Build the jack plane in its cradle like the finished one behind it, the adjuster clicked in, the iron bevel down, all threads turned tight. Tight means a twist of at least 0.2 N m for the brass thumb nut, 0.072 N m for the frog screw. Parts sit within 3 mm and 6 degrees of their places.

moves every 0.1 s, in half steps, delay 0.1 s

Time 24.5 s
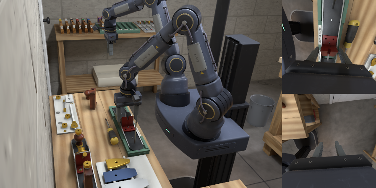C528 R461648651500600500470500595040e520558610 L493674517500600500405500470066e544557502

L461458491500540500490
L433470488500556500500
L409482485500564500482
L401490483500560500500
L399496483500556500486
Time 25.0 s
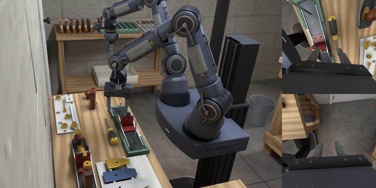C528 R461648651500600500470500595040e519558610 L479664515500600500400500507054e540558496

L397500482500554500500
L397506482502552500493
L397510482502550500500
L399514485501550502493
L399520485500554502500
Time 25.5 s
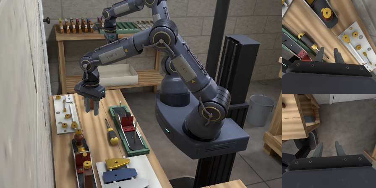C528 R461648651500600500470500595040e520558610 L452664510501600500415501553033e520571493

L403528484500560502496
L411538485501562502500
L431544488501562502500
L457548492500556502500
L481534495500540502500
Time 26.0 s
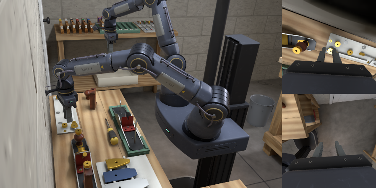C528 R461648651500600500470500595040e520557610 L429673506501600500453500588022e503594492

L494516499
hold
hold
L502498499500500500493
hold
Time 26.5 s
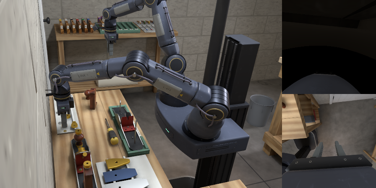C528 R461648651500600500470500595040e520557610 L426678506500600500470500595022e500599491

hold
hold
L502500499
L502514499
L502528499
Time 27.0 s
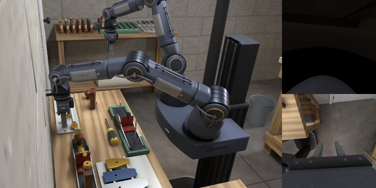C528 R461648651500600500470500595040e520557610 L426678506500600500470500595015e500600492

L502532499
L502526499
L502520499
L502516499
L502510500
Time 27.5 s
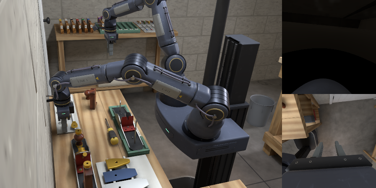C528 R461648651500600500470500595040e520557610 L426685506501600500470500595015e499603492

hold
hold
L502504499500500500497
hold
L502504499500500500497
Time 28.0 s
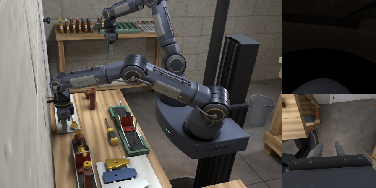C528 R461648651500600500470500595040e520558610 L425686506500600500470500595014e499603492

L504504499500500500497
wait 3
L504504499500500500497
hold
hold
L504478499
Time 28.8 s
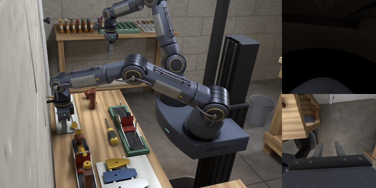C528 R461648651500600500470500595040e520558610 L425686506500600500470500595012e499603491

L506450499
L516420500
L535412500
L560414500502500500500
L580426500
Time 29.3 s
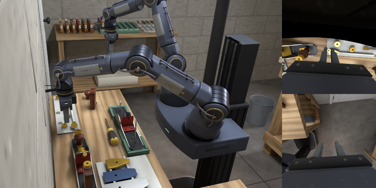C528 R461648651500600500470500595040e520557610 L430670506500600500470500595012e503594491

L595444499
L605458500502500500500
L611472501
L613484502
L615496500
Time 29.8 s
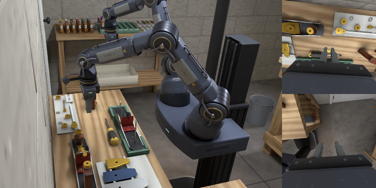C528 R461648651500600500470500595040e520558610 L455659507499600502470498595012e522570485

L613506500502500499500
L611520501
L604532502
L595550499
L578562500502500500500
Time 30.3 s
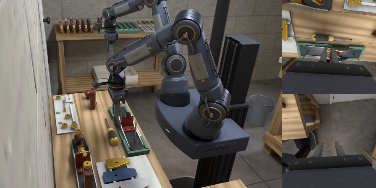C528 R461648651500600500470500595040e520558610 L483664507499600503470497595012e540558480

L549566499
L525558500
L508536500
hold
hold
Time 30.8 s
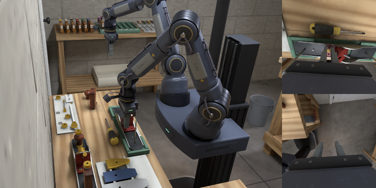C528 R461648651500600500470500595040e519558610 L492677508499600503470496595012e538559481

hold
L500510500
L498522501
L498524500
L500520500
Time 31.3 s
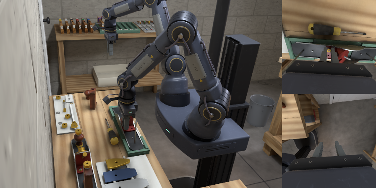C528 R461648651500600500470500595040e520558610 L491680508499600503470496595012e536560482

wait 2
L502502499
hold
R501500494500496500500 L502502499500500500505
R490508471500486500500
R478516446500472500497 L502498499
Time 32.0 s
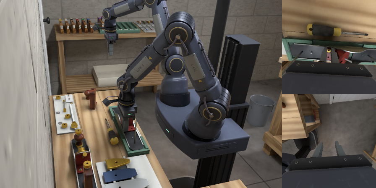C528 R461648651500600500469500595040e519558610 L491682508499600503470497595012e534561483

R465524420500460500500e484500480 L502478499
R458528406500452500500 L503452497
R454530397500448500497 L503434497
R456530399500448502494 L505430495
R454534397500446502500 L507420487
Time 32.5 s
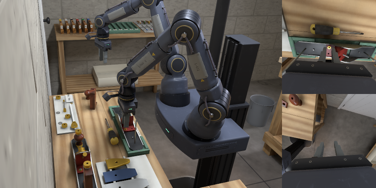C528 R452655631500600500438501578034e515558605 L491674507499600503470496595017e540558481

R456532399500448500500 L510418474
R454532397500448500500 L518422449
R454532399500448502495 L527430426
R456532399500448502500 L535444412499500498500
R456530399500448502500 L536456408
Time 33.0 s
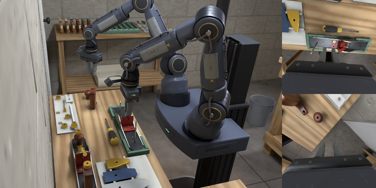C528 R439664605500600500409501541026e504562598 L494654498498600503470496595017e558553472

R452532396500446502500 L535466401
R454532397500446500500 L536472399498500500500
R454532397500448500500 L538478398
R457530404500450502497e454540452 L538482400
R464528418500456502500 L538486398
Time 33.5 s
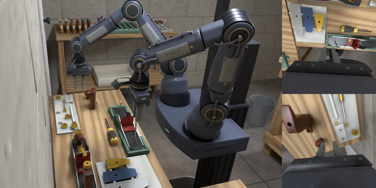C528 R427673578501600500400501494026e491570588 L504645473499600503470497595017e575553464

R472520436500466502500 L538488398498500500500
R485510466500482502500 L538492398
L538496400
R500498502 L538500398498500500500
L538504398
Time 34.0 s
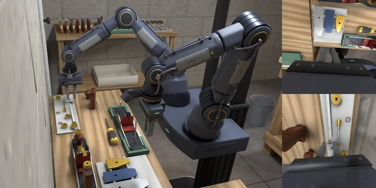C528 R421678564500600500405500469023e485577581 L513643446500600502470498595017e584554462

L536510399496500499500
L533516409
L527522430
L519524453
L509516478
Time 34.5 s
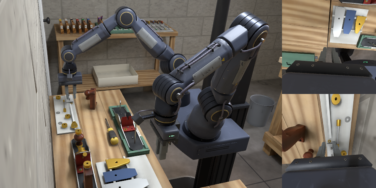C528 R421678564500600500405500470023e485577581 L522646422500600501470499595017e581554461

L504504493498500500500
hold
hold
L501500502
hold
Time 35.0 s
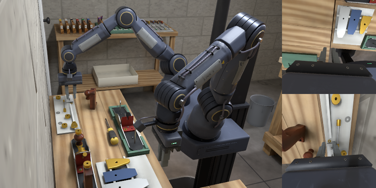C528 R421677564500600500405500470023e485577581 L523648419500600500470500595017e579554460

R501500502
hold
hold
R501498502
hold
hold
R502498500500500500492
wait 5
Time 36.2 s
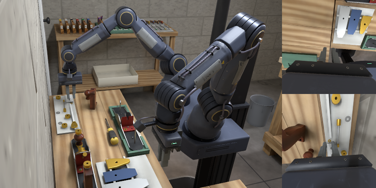C528 R421677565500600500405500470015e485577581 L523648419500600500470500595017e579554460

R501508502
R500524500
R500532500
R500530500
R502524500
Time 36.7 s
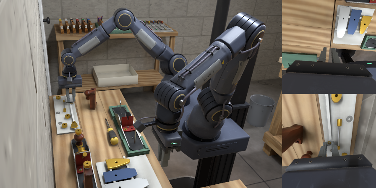C528 R420682565500600500405500470015e484579581 L523648419500600500470500595017e579554460

R502520500
R501514502
R501508502
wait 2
R502502500500500500497
hold
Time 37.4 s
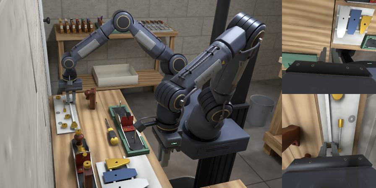C528 R420686564500600500405500470015e482581580 L523648419500600500470500595017e579554460

hold
R502502500500500500497
hold
hold
R501502502500500500497
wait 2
R502474500
R504444499500502500500
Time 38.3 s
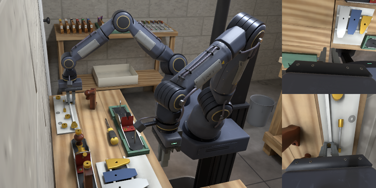C528 R420686565500600500405500470012e482581580 L523648419500600500470500595017e579554460

R510416494500512500500
R519402488500522500500
R532400479500532500500
R546404470502540500500
R559416460502542500500
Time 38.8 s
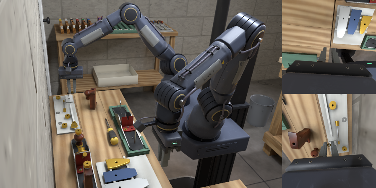C528 R424666562500600500401500483012e491571581 L523648419500600500470500595017e579554460

R566428456500542500500e563456484
R573440449500542500500
R579450444500542500500
R583460441502542500500
R585470442502540500500
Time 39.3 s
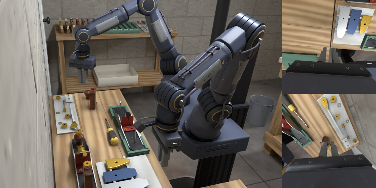C528 R441648549499600501402499522012e508559578 L523648419500600500470500595017e579554460

R588480440500540500500
R590488439500540500500
R590498439500540500500
R591506437500540500500
R588514438500542500500
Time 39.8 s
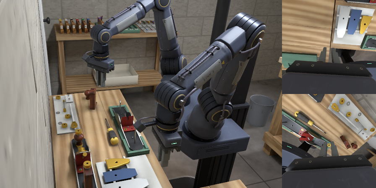C528 R464643534499600502416498555012e522554577 L523648419500600500470500595017e579554460

R588524440500542500500
R585536442500544500500e535498457
R581546445500546500500 L501498502
R575560450500548502500
R565572458500546502500
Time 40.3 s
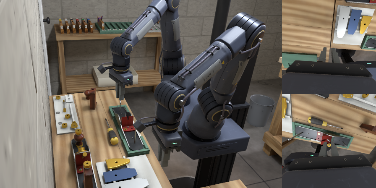C528 R486651518499600503443497582012e531553567 L523648419500600500470500595017e579554460

R551584467500538502500
R534590477500528500500
R521580489498514500500
R511562498
R503532503498500500500
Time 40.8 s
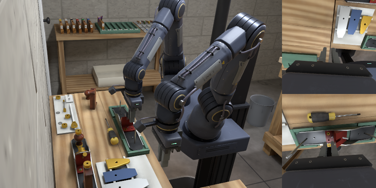C528 R498673510499600504470496595012e533558550 L523649419500600500470500595017e579554460

R501512502
hold
hold
R501510504
R501522506
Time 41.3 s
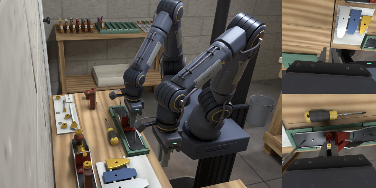C528 R498677509499600503470497595012e532560548 L523648419500600500470500595017e579554460

R501526504
R501520502
R501512502
hold
hold
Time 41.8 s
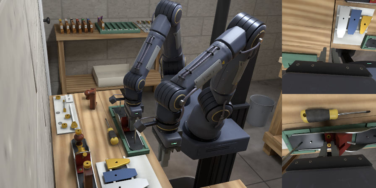C528 R498682510499600503470497595012e530561545 L523648419500600500470500595017e579554460

R501502502500500500504
hold
R501500502
hold
R504500501
R507500504
R509500504
